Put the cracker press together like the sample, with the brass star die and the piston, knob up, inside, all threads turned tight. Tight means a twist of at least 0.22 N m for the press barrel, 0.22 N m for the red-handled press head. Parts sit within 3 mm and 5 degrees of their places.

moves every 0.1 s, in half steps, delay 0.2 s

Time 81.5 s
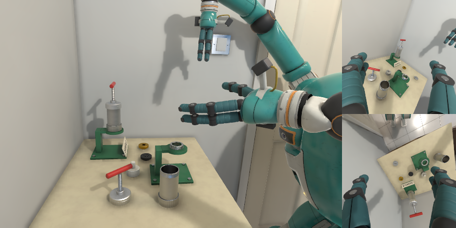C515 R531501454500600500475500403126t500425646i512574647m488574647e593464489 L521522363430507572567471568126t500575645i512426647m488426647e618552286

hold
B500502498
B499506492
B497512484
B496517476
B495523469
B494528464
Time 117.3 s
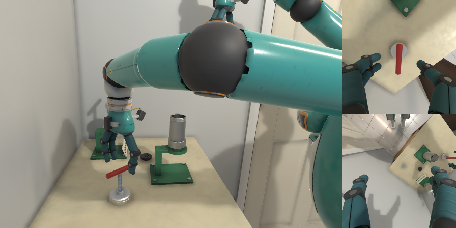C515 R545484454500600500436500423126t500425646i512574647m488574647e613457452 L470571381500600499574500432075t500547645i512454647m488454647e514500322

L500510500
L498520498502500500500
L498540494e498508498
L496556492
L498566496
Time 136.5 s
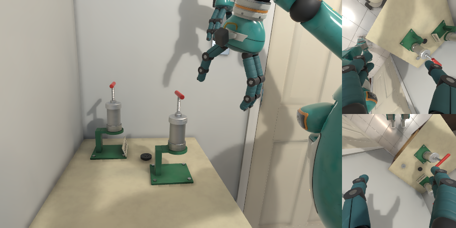C515 R545485454500600500436500423126t500425646i512574647m488574647e613457452 L530516369489594532434469568110t500565645i512437647m488438647e541484278

done
